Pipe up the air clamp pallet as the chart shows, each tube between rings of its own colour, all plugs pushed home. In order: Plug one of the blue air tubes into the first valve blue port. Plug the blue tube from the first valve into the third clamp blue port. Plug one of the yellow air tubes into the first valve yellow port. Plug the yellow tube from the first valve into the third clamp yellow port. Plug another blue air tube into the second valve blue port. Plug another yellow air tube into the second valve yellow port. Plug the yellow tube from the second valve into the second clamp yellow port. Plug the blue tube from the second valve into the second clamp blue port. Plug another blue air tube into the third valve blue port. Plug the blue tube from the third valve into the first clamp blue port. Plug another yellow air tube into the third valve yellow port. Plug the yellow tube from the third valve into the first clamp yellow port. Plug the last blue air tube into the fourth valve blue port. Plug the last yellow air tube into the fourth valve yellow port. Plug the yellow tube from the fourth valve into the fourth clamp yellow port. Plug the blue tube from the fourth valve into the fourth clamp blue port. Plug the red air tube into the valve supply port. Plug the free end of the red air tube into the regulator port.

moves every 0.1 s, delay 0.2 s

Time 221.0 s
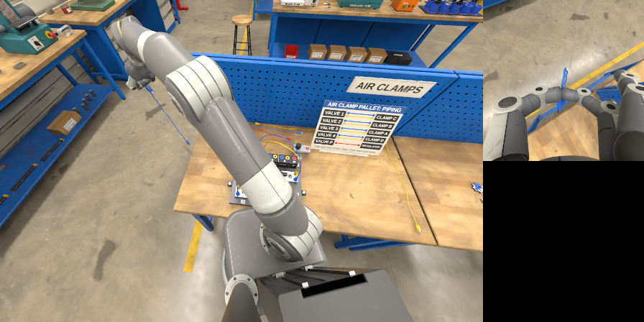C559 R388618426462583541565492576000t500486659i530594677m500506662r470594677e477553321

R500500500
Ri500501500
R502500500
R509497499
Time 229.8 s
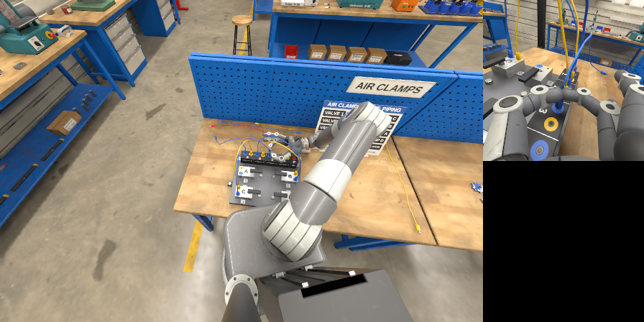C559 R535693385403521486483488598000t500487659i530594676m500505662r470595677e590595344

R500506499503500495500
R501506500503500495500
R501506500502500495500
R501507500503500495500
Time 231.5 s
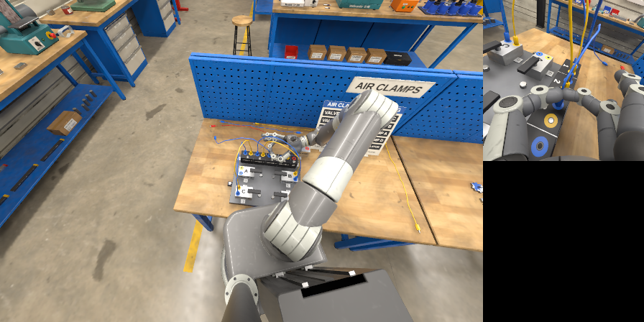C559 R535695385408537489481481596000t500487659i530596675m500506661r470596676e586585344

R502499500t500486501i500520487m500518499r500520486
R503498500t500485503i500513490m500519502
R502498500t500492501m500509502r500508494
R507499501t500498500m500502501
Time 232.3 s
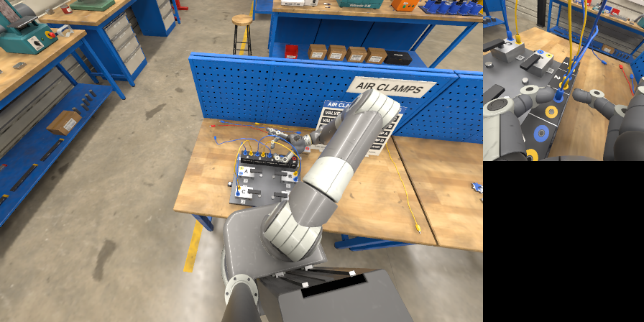C559 R543693386408537489481481596027t500474658i530624657m500524660r470625657e588585342

R490496541512484489500
R467499548515480486500
R454502546516478485500
R446503539516478486500
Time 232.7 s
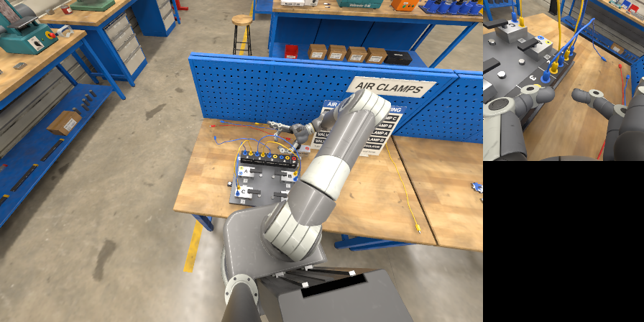C559 R542692401418553478458471586026t500474658i530624657m500523660r470625657e579586348

R442505532516478487500
R438505525516479487500
R435505520516479487500
R435506516516479487500
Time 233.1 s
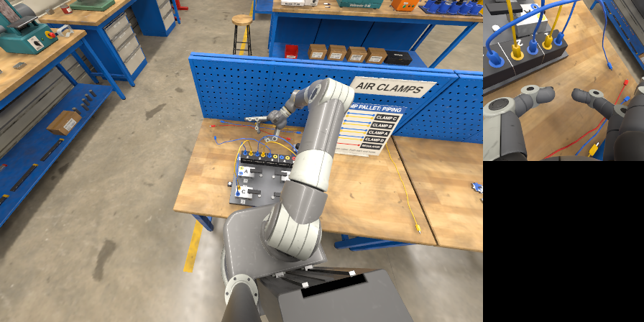C559 R518695415440573468427465558026t500474658i530624657m500523660r470625657e557584358

R436508514516479487500
R436509513515479488500
R436511511514479488500e437501501
R437515509514478488500
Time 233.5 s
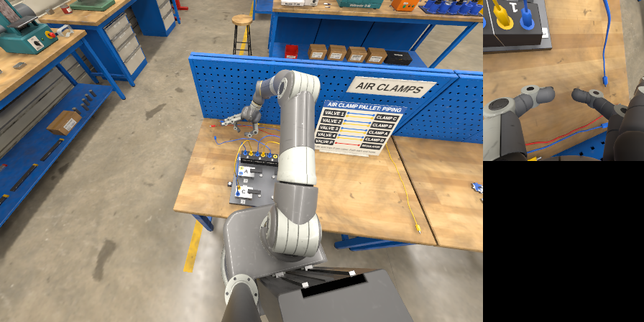C559 R490698422466590471407472523026t500474658i530624657m500523660r470625657e532582361

R438517508514478488500
R445517507513480490500
R455515506511483492500
R468512503507488494500
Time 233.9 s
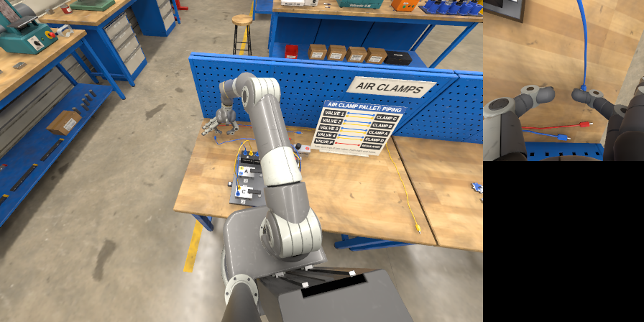C559 R463705426490598483402487486026t500474658i530624657m500523660r470625657e506587360

R480508502505492496500
R491504501
R498501501501499500500
hold
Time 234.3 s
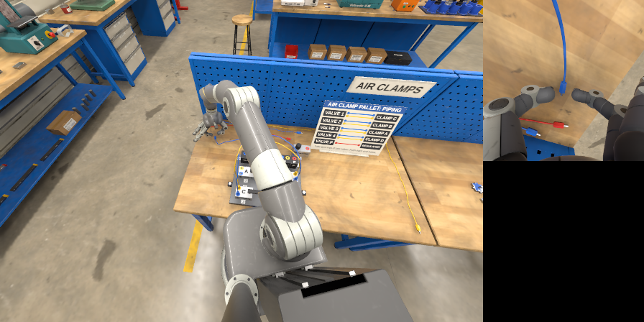C559 R453709427498599490404495472026t500474658i530624657m500523660r470625657e496592358

hold
R500506497499503500500
R500511494499507500500
R500517492499508500500
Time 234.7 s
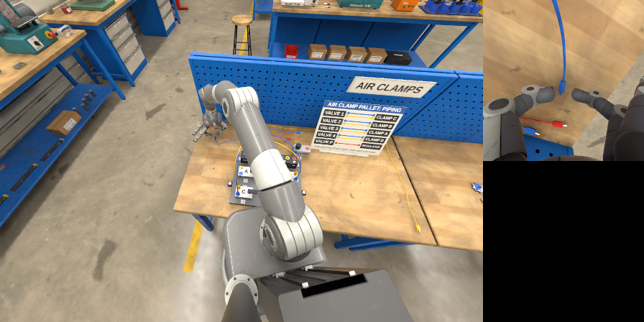C559 R453710427498599489404495474026t500474658i530624657m500523660r470625657e495592359

R500518492499507500500
R501516494499504500500
R501511499
R501506500
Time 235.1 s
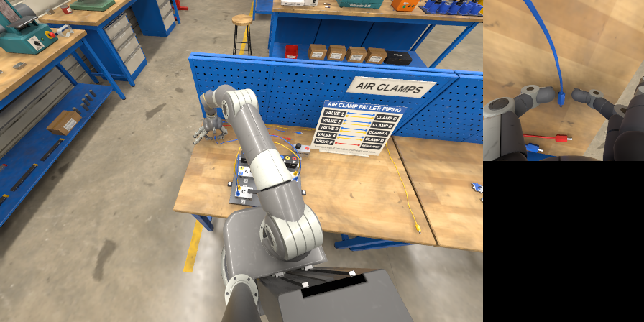C559 R453717423497599488401495484026t500474658i530624657m500523660r470625657e495595359

hold
hold
Rt500504500m500496500
Rm500495500
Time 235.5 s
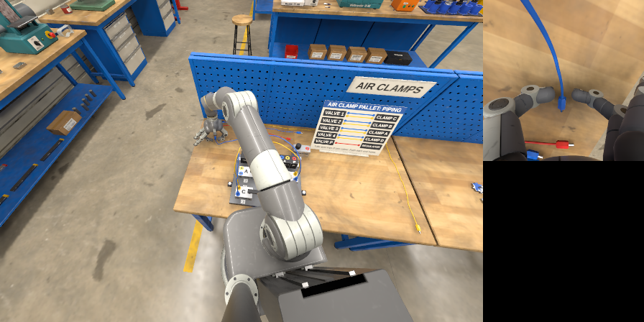C559 R453719423497599488402495483026t500474658i530624657m500523660r470625657e495596359

Rt500504500m500495500
Rt500504500m500495500
Rm500495500
Rt500503500m500495500
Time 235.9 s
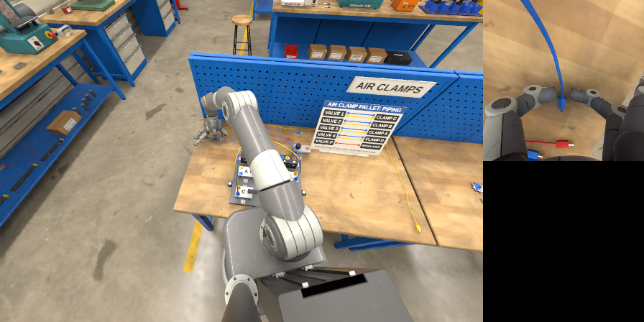C559 R453719423497599488402495483017t500478658i530624657m500518660r470625657e495596359

Rt500504500m500495500
Rt500504500m500495500
Rt500505499m500495500
Rt500505499m500495500
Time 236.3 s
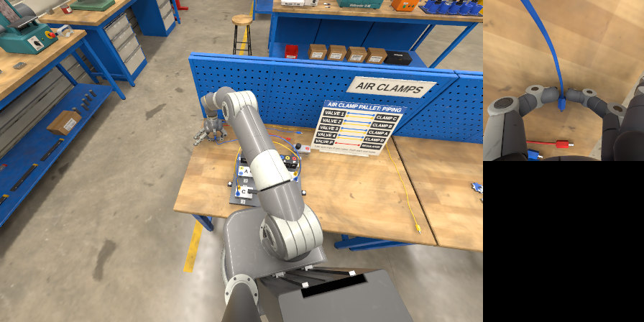C559 R453719423497599488402495483007t500482659i530624657m500512660r470625657e495596359

Rt500505499m500496500
R500500500t500505500m500495500
Rt500505499m500494499
Rt500501499m500498499
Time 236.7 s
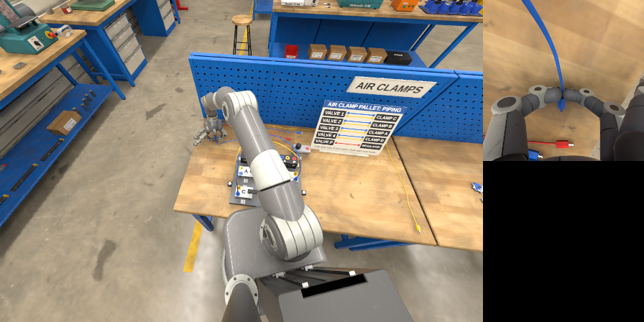C559 R453719423497599488402495483000t500486659i530624657m500509661r470625657e495596359

Rt500511493i500498502m500483489r500498502
Rt500520485i500495504m500470476r500495505
Rt500526480i500491507m500463466r500492507
Rt500521484i500492507m500468473r500492507
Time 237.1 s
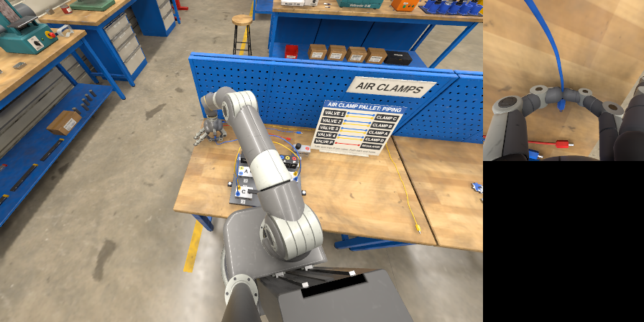C559 R453719423497599488402495483000t500488657i530622659m500505659r470623659e495596359

R500500500t500518488i500492506m500473479r500492506
Rt500515491i500492506m500477484r500492506
Rt500512493i500492505m500481488r500492506
Ri500492505r500492505
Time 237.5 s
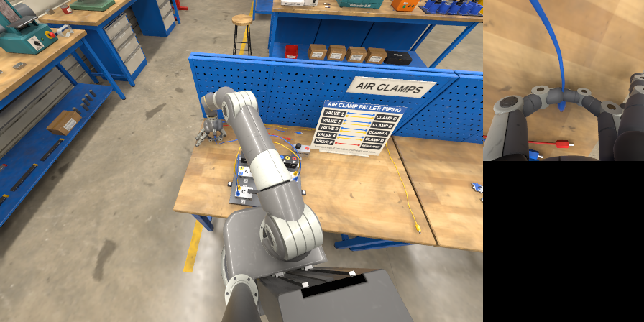C559 R453719423497599488402495483000t500489657i530612667m500505659r470613667e495596359

Rt500513492i500492505m500480486r500496503
Ri500492505m500479485
Rt500514491i500494503m500478485
R500501500t500512493i500497501m500482488r500503498
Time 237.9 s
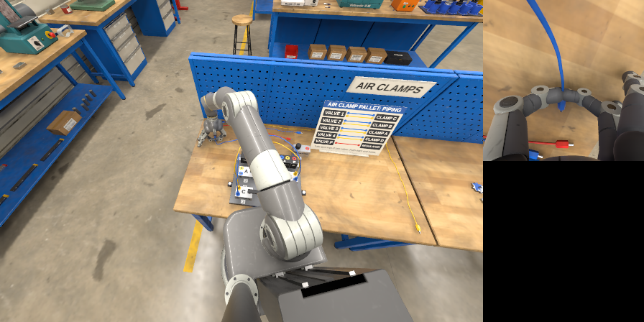C559 R453719424497599488402495483000t500489658i530603673m500505659r470604673e495596359

R500500500i500499500m500481488
R500494500t500512492i500497501m500480487
R500487500t500512493m500481488
R500479500i500496501m500481487r500503498
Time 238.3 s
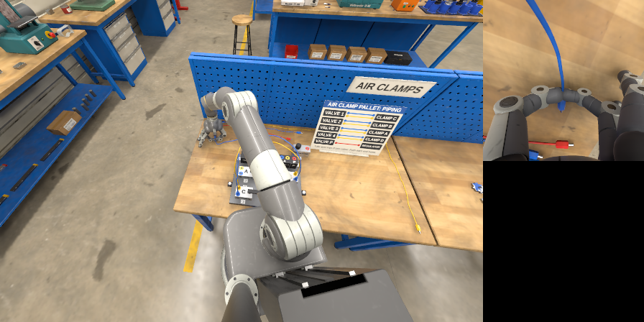C559 R453718423497599488402495483000t500489658i530599675m500506660r470605672e495596359

R501475499t500513492i500497501m500480487
R500477500m500479486
R500484500t500514491m500479485
R500492500m500478485
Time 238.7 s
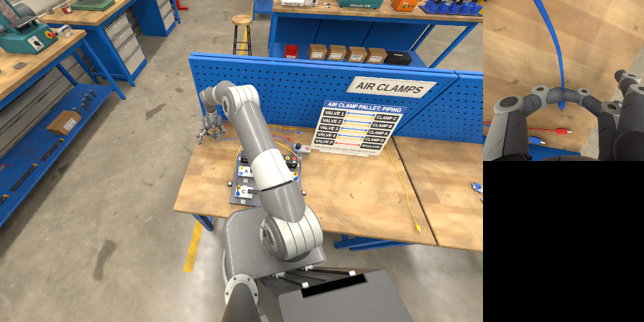C559 R453708424497599488402495483000t500489658i530595676m500506660r470605672e496588358

Rm500477484
Rt500515490m500477483
Rm500476483
R500500499499500500500t500516489m500475481
R503497493498498498500t500517489m500474481
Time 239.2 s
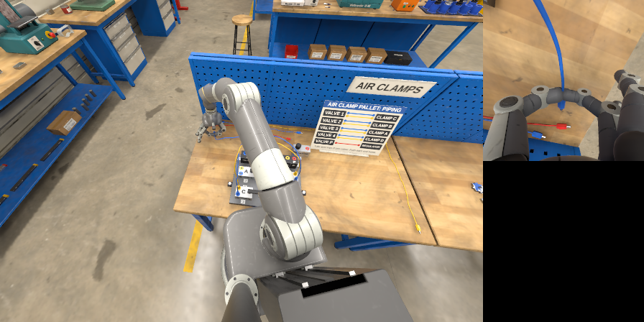C559 R453706423497599488402495483000t500489658i530594676m500505660r470605672e496587357

R507494485497495496500m500474480
R511490474494491494500t500517488m500473480
R516487463491487491500t500518488m500472479
R520484455488484488500t500519487m500470477
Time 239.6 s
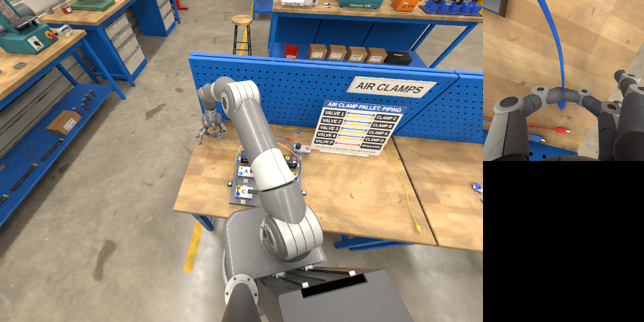C559 R456704417503598482403499476000t500489658i530594676m500506659r470605672e495584356

R523482448485483486500t500521484m500468473
R525483446482483485500t500523482m500465469
R527485445480483484500t500524482m500464468
R527487445478485484500
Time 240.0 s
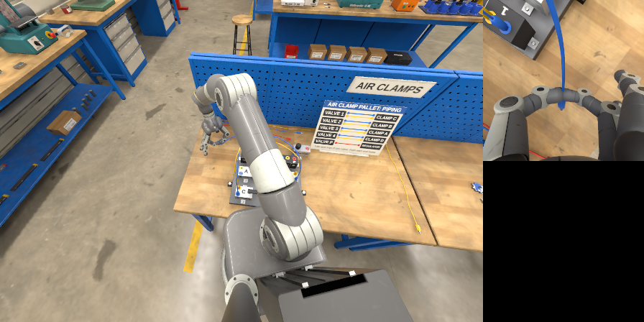C559 R467697395528590467413509451000t500489657i530594676m500505659r470605672e491576350

R527487445477487483500
R530489446476488482500
R533492450475490481500
R535497459476494483500
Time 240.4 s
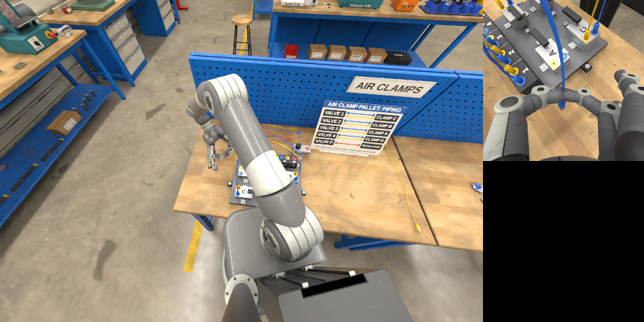C559 R480690371556566450428509431000t500489657i530594676m500505659r470605672e484577347

R534502469479498485500
R529504480484500489500
R520504489490500493500
R510502495495500496500
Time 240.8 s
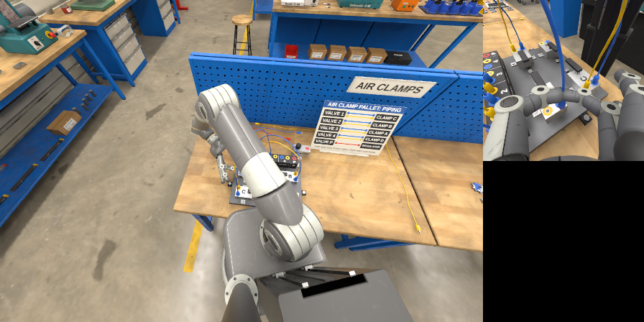C559 R494690356570536438433501426000t500489657i530594676m500505659r470605672e480586349

hold
hold
R499503502500500499500
R497506504
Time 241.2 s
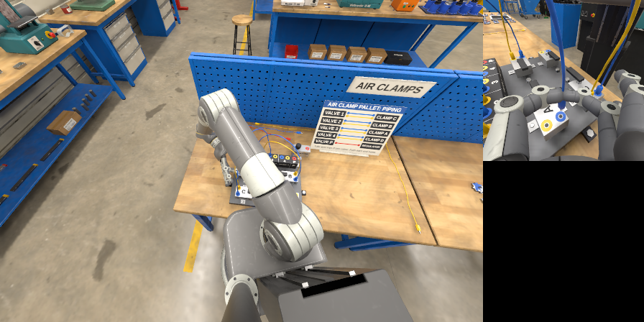C559 R497690355571531437433500426000t500489657i530594676m500505659r470605672e480589350

R496508504500500499500
R497508503500500499500
R500507500
R502506499
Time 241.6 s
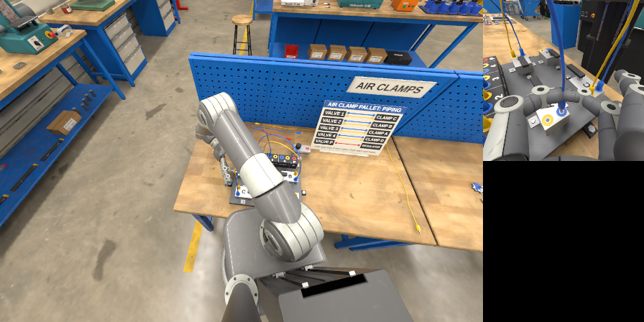C559 R496693357571530436433501426000t500489657i530594676m500505659r470605672e479594350

R502505498
R502505498
R501505499
R501505500
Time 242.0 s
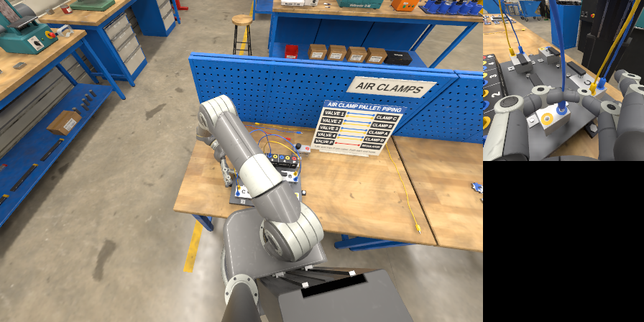C559 R496696356571530436433501426000t500489657i530594676m500505659r470605672e479595351

R500504500
R500504500
R500504500
hold
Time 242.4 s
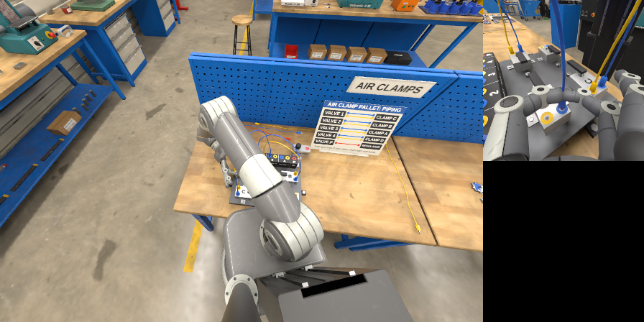C559 R496697356571530436433501426000t500489657i530594676m500505659r470605672e478597351

hold
R500503500500500502500
R500504500499500504500
R501504500498500505500
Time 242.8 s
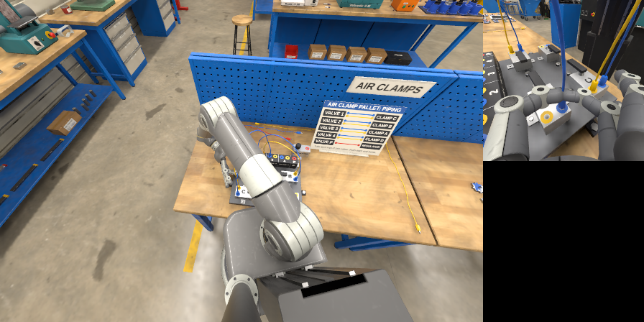C559 R496697356571531436433501426000t500489657i530594676m500505659r470605672e479596351

R501505499498500505500
R501506499498500505500
R501507500498500504500
R501508500498500504500m500464469
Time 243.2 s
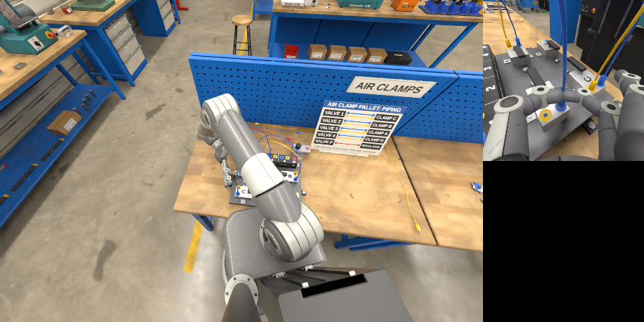C559 R496698356568535436433495426000t500489657i530594676m500505659r470605672e481594353

R501510500498500504500
R501511500499500503500
R500513500
hold
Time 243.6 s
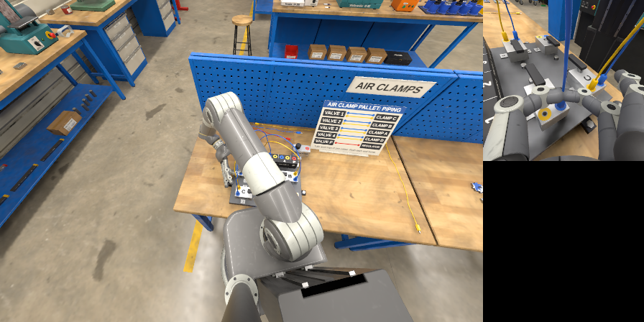C559 R496699357566538435433490426000t500489657i530594676m500506659r470605672e483593354

R499513501498499500500
hold
hold
R499509501t500520485i500503499m500468474r500505497
R499505501t500507493i500514493m500486488r500510493
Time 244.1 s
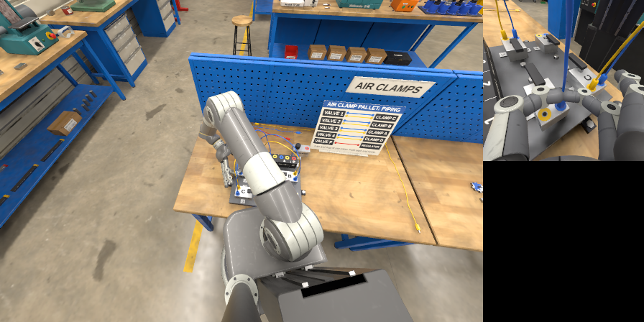C559 R496699357566539435433490426000t500489657i530594676m500506658r470605672e483593354

R499502501t500491500i500519489m500509499r500516488
R499500500t500485503i500521487m500518502r500511491
R499499501t500484504i500518487m500520503r500507494
R500499501t500488501i500512490m500515502r500506494
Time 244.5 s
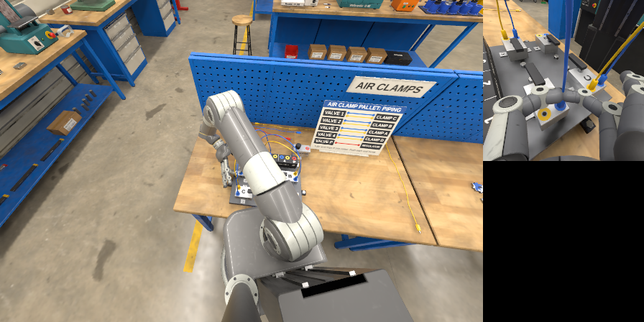C559 R497699356566538435433490426000t500486656i530609669m500509657r470617664e484592353

R496499505t500495500m500505501
R488498511t500500499m500499500
R478497519i500502499
R473496527
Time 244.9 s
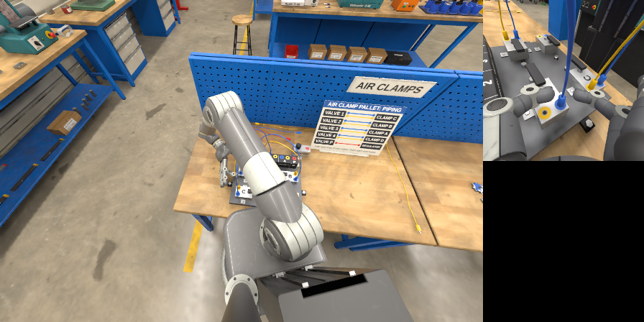C559 R495698358566538435433489426029t500473658i530623657m500526660r470623658e482595353

R473495538503500500500
R479495547508501501500
R498495551515503502500
R518495553522504502500
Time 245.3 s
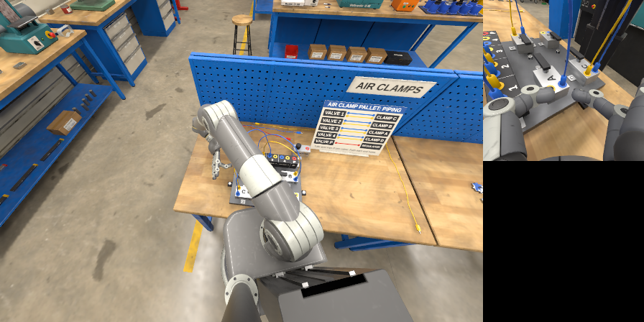C559 R484696372566540436433492426026t500474658i530625656m500523660r470624657e478606352

R528495555526507503500
R530495555527511503500
R533493552527514502500
R538490547526517500500
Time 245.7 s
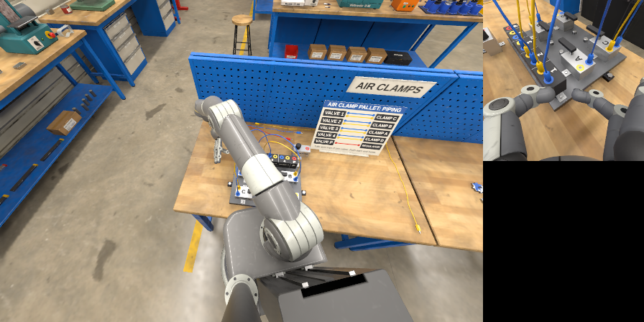C559 R490695396559561447426513433026t500474658i530625657m500523660r470624657e488600357

R546487536521520497500
R553485525517522494500
R558483514513522493500
R560482503510522493500
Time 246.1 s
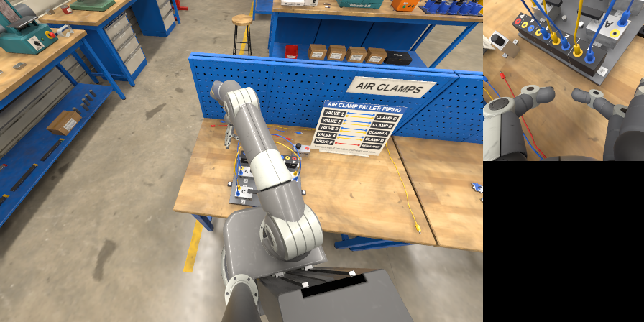C559 R508691414548576456413534464026t500474658i530625657m500523660r470624657e502591360

R561483494509523494500
R559484488509523494500
R558485482508523494500
R556487478506523494500
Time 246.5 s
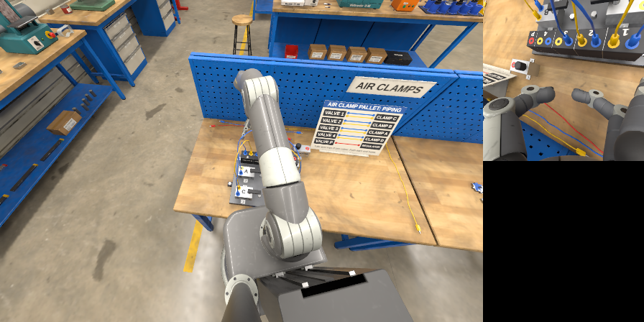C559 R534683414539579453411546502026t500474658i530625657m500523660r470624657e516580360

R556489476505524494500
R556491475504524494500
R556493473503524494500
R555494472502524494500
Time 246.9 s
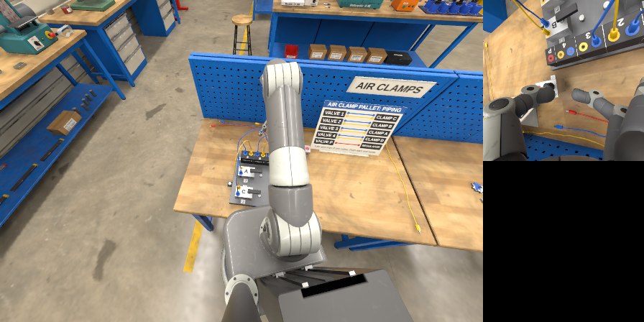C559 R559678404528581448423552538026t500474658i530625657m500523660r470624657e529570356

R555496471501523494500
R555498470501523494500
R554499470500524494500
R554501469499524494500
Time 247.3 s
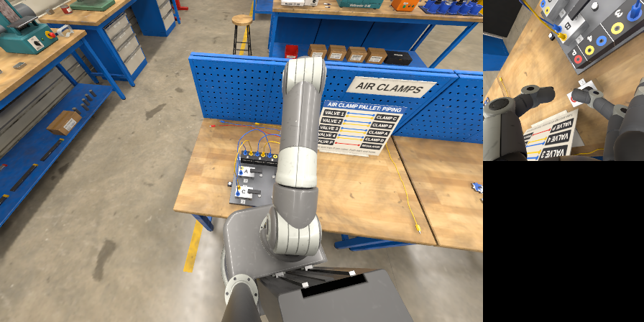C559 R584676392516580442447556564026t500474658i530625657m500523660r470624657e542568354

R553505469499523493500
R553507468499523493500
R552509467499523493500
R552511467500523492500
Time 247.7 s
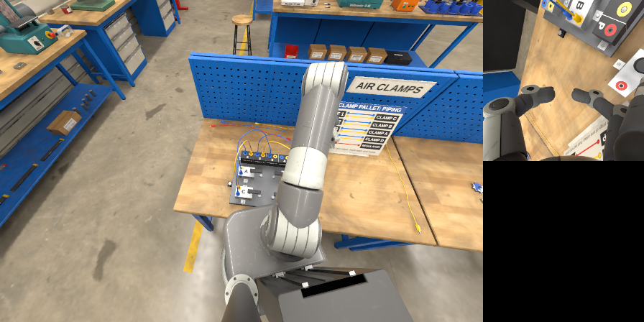C559 R607677378501579439480560577026t500474658i530625657m500523660r470624657e557572353

R551512466500522492500
R550513465500522492500
R549515464501522492500
R548515464502522491500
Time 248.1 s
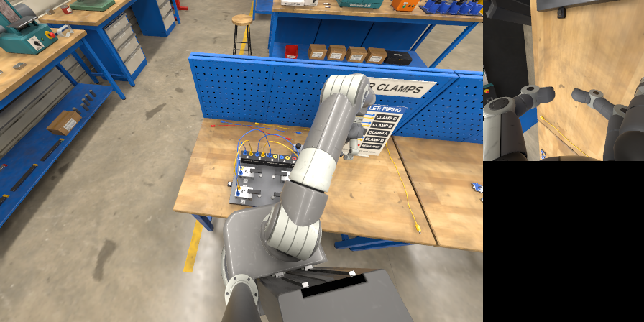C559 R630682363488579440515561578026t500474658i530625657m500523660r470624657e573580350

R547514463503522490500
R546514462503522490500
R546514461504522489500
R547514461504521489500
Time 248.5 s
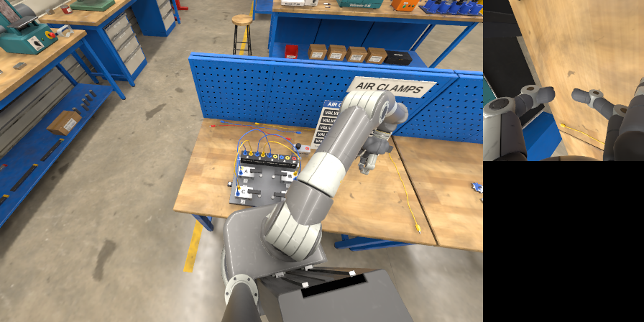C559 R651688347480583448549555568026t500474658i530625657m500523660r470624657e589587342

R545514460505521488500
R545514460505521487500
R544514460505521486500e522510478
R544514460505520486500
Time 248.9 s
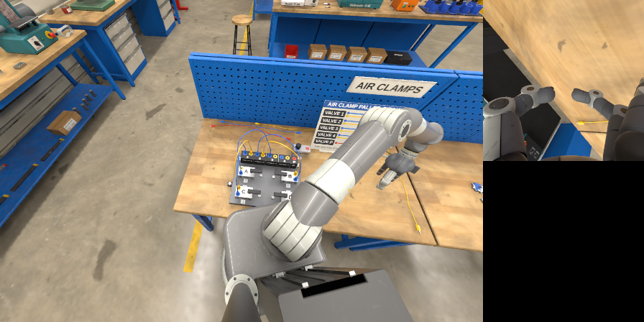C559 R672695330478589460577541549026t500474658i530625657m500523660r470624657e602593331

R544515461505520485500
R544515460504520485500
R543516460504520486500
R541516462504519486500
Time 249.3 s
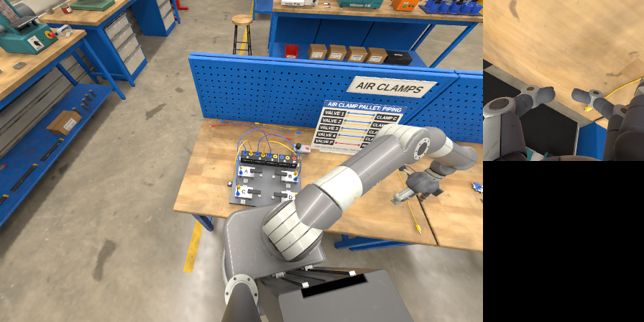C559 R692702312486595472595520522026t500474658i530625657m500523660r470624657e612599320

R536515467503517487500
R529513474502514489500
R522511482501510492500
R516508488501507494500
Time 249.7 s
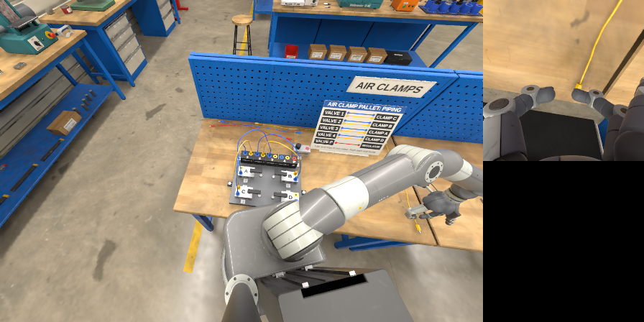C559 R709709297497598479600502495026t500474658i530625657m500523660r470624657e619607308

R509504494501504496500
hold
hold
hold
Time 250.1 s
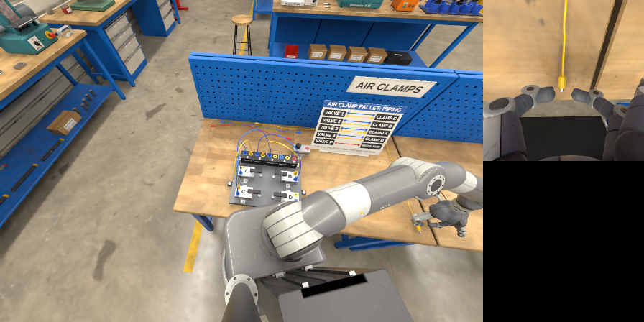C559 R715712292502598480599495485026t500474658i530625657m500523660r470624657e620610305

hold
R500506503500499500500
R500512506
R501517509499498500500
